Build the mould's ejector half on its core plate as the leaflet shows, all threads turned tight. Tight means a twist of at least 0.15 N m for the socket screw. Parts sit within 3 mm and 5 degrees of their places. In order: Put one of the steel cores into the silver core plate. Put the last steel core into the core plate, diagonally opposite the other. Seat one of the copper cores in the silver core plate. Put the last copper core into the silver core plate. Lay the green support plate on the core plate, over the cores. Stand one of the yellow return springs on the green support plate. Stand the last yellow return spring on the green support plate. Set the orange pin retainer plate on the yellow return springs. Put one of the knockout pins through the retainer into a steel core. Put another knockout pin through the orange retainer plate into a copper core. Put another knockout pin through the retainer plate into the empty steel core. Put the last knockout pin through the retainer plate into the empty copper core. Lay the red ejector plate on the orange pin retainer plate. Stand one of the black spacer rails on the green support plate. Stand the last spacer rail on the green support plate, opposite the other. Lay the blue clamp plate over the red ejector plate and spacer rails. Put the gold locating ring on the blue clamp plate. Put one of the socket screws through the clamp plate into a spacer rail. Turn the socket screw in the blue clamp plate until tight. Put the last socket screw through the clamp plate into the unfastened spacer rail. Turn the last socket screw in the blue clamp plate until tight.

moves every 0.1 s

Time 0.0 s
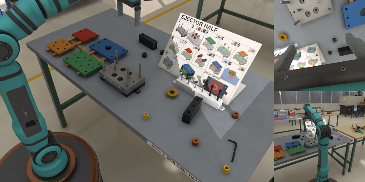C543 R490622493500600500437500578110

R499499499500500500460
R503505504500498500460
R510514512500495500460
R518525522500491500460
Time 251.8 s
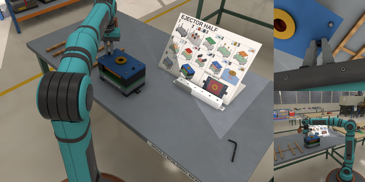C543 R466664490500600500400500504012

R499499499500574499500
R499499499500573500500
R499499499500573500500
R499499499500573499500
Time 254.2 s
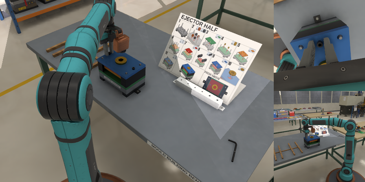C543 R465664490500600500566500575021

R500499499500427500500
R500499498500427500500
R500499498500426500500
R500498498500426500500
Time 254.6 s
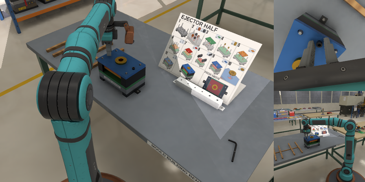C543 R466664490500600500488500599021

R500498498500426500500
R500498499501427500500
R499499499501427500500
R499499499501427500500
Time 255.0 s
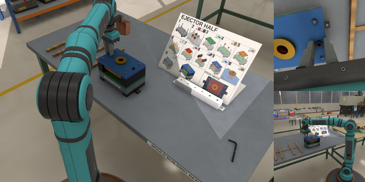C543 R466664490500600500419500558021

R500499499500426500500
R500499499500426500500
R500498499500426500500
R500498498500427501500
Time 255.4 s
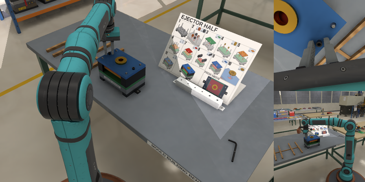C543 R466664490500600500402500479021

R500498498500427501500
R500499499500427500500
R499499499500426500500
R499499499500426500500
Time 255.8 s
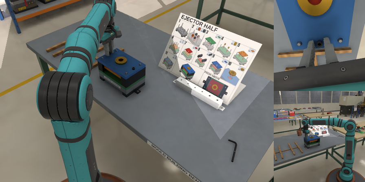C543 R466664490500600500441500419021

R499498499500426500500
R500498499500426500500
R500498499500427500500
R500499498500427500500
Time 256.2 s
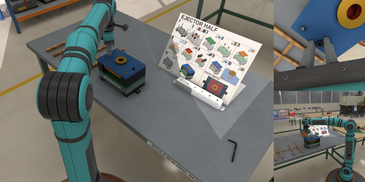C543 R466664490500600500531500405021

R500499498500427500500
R499499498500426500500
R499499499500430500500
R499499499500449500500
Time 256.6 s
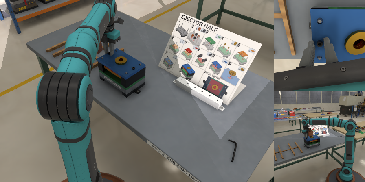C543 R465664490500600500590500457021

hold
hold
hold
R500498499
hold
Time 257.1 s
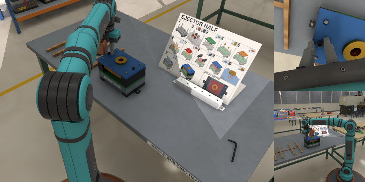C543 R465664490500600500596500472021

R500498499500512500479
R500499499500534500500
R500499499500555500500
R499499499500568500500
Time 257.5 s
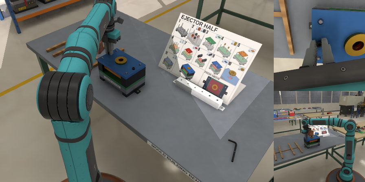C543 R466664490500600500584500445012

R499499499500573500500
R499499499500574500500
R499499499500574500500
R499499500500574500500
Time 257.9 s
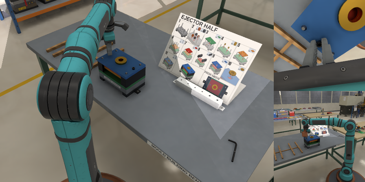C543 R466664490500600499517499401012

R499499500501574500500
R499499500501574500500
R500499500501574500500
R500498500501574500500
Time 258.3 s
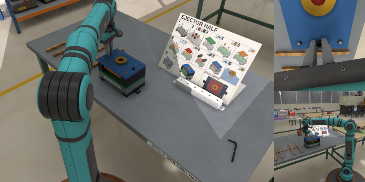C543 R466664490500600499438499422012

R500498500501574500500
R500498500501574499500
R500498500501574499500
R500498500501574499500
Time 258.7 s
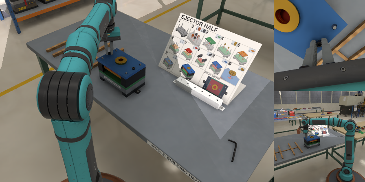C543 R466664490500600499400499493012

R500498499501574499500
R500498499501574499500
R500498499501574499500
R500498499500574499500
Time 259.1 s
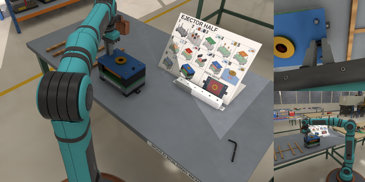C543 R466664490500600500428500570012

R500498499500574499500
R500498499500574500500
R500498499500574500500
R500498499500574500500
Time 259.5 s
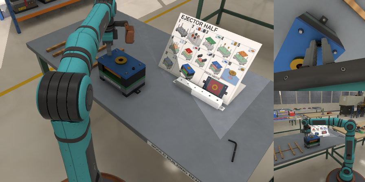C543 R466664490500600500504500600012

R500498499500574500500
R499498499500574500500
R499498499500573500500
R499498499500573500500
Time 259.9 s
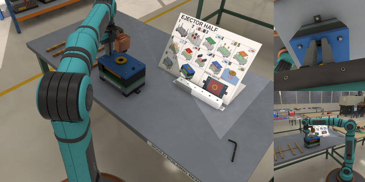C543 R466664490500600500577500564012

R499498499500561500500
R499498499500539500500
hold
hold
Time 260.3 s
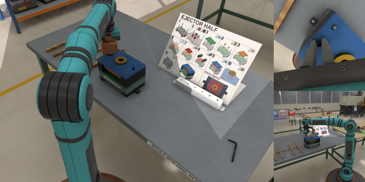C543 R466664490500600500599500516012

hold
hold
R499498499500477500510
R499498498500453500509
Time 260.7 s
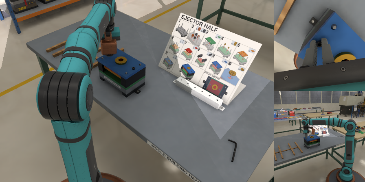C543 R466664490500600500599500515012

R500498498500435500500
R501498498500428500500
R501498499500427500500
R500499499500427500500
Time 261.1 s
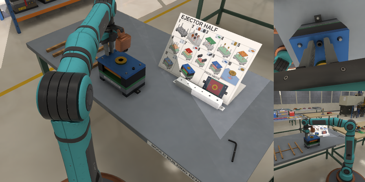C543 R466664490500600500558500582021

R500499499500427500500
R500499498500426500500
R500498498500426500500
R500498499501426500500
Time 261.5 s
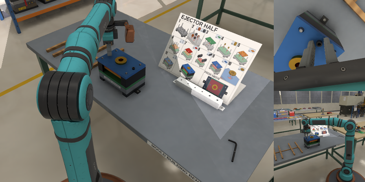C543 R466664490500600499478501598021

R499498499501426500500
R499499499501427500500
R499499499500427500500
R500499499500427500500
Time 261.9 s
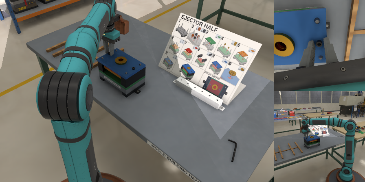C543 R466664490500600500413500549021

R500499499500426500500
R500498499500426500500
R500498498500426500500
R499498499500427501500
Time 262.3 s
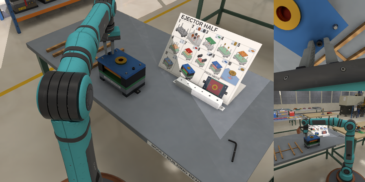C543 R466664490500600500402500479021

R499499498500427501500
R500499499500427501500
R500499499500426500500
R500499499500426500500
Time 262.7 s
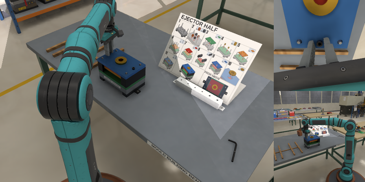C543 R466664490500600500459500409021

R499499499500426500500
R499498498500426500500
R500498498500427500500
R500498498500427500500
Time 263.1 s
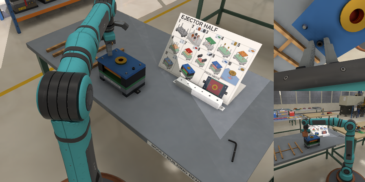C543 R466664490500600500541500409021

R500499499500427500500
R500499499500430500500
R500499499500449500500
hold
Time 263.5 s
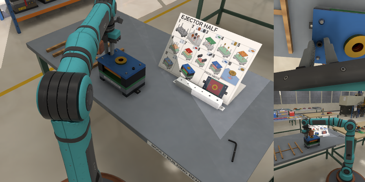C543 R466664490500600500593500463021

hold
hold
hold
hold
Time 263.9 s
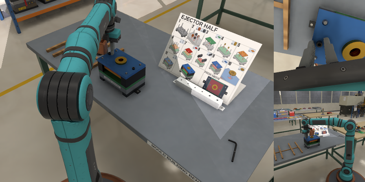C543 R466664490500600500596500472021

R499498499500523500479
R499498499500546500500
R499499498500565500500
R499499498500571500500
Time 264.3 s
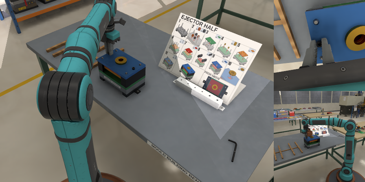C543 R466664490500600500571500429012

R499499499500573500500
R499499499500573500500
R499499499500574500500
R499499499500574500500
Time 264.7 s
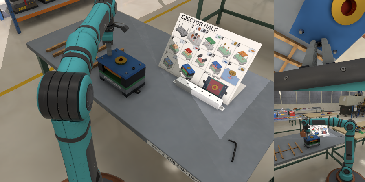C543 R466664490500600499496499400012

R499499499501574500500
R499499499501573500500
R499499499501573500500
R499499499501573500500
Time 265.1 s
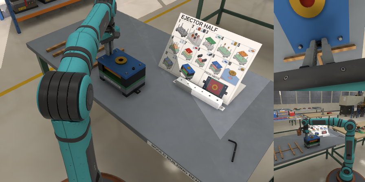C543 R466664490500600499423499436012

R499499500501574500500
R499499500501574500500
R499499500500574499500
R499499500500574499500
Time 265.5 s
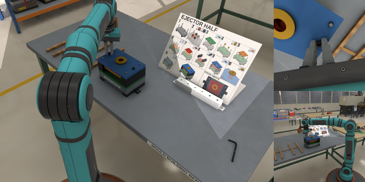C543 R466664490500600499401500514012

R500499500500573499500
R500499500501573499500
R500499500501573499500
R500499500501574499500
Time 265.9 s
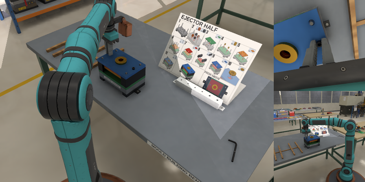C543 R466664490500600500444500583012

R500499500500574500500
R500499499500574500500
R500499499500574500500
R500499499500574499500
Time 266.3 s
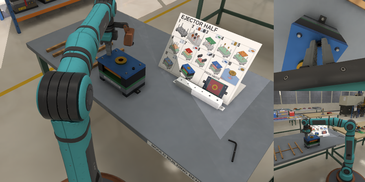C543 R466664490500600500524500597012

R500499499500573499500
R500499499500573499500
R500499499500573500500
R500499499500570500500
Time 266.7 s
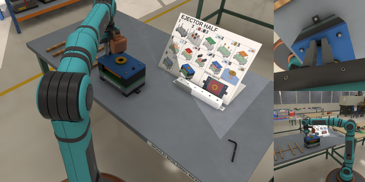C543 R466665490500600500588500548012

R500499499500551500500
hold
hold
R500499499500503500500
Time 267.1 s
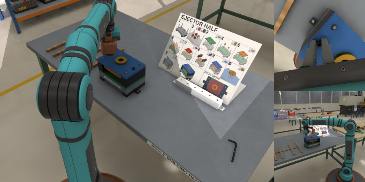C543 R466665490500600500599500515012

hold
hold
hold
R500499499500477500510
R500499499500454500509
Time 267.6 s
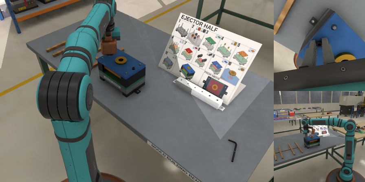C543 R466665490500600500598500519022

R499499498500435500500
R499498498501429500500
R499498498501427500500
R500498499501426500500
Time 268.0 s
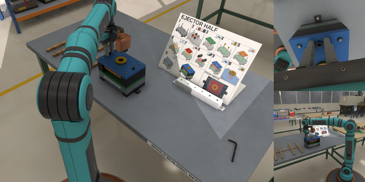C543 R466665490500600500558500581021

R500499499500426500500
R500499499500426500500
R499499498500427500500
R499498498500427500500
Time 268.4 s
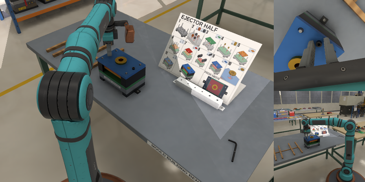C543 R466665490500600500488500599021

R499498498501426500500
R500498499501426500500
R500499499501426500500
R500499499500427500500
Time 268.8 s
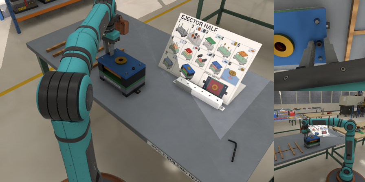C543 R466665490500600500413500549021

R500499498500427500500
R500498498500427500500
R500498498500426500500
R500498499500426500500
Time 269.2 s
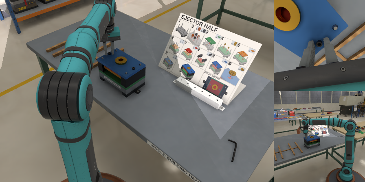C543 R466665490500600500405500469021

R500499499500426501500
R500499499500426501500
R500499499500427500500
R499498499500427500500
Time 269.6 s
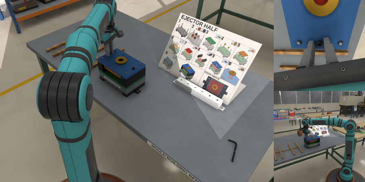C543 R466665490500600500460500408021

R499498499500427500500
R499498499500426500500
R500499499500426500500
R500499498500426500500
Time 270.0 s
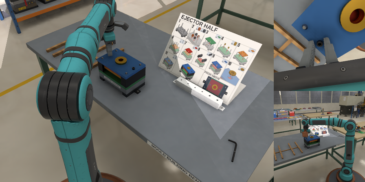C543 R466664490500600500531500405021

R500499498500427500500
R500499498500430500500
R500498499500450500500
R500498499500472499500
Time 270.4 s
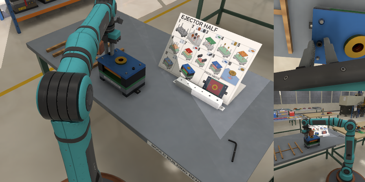C543 R466665490500600500593501463021

hold
R499499499
hold
hold
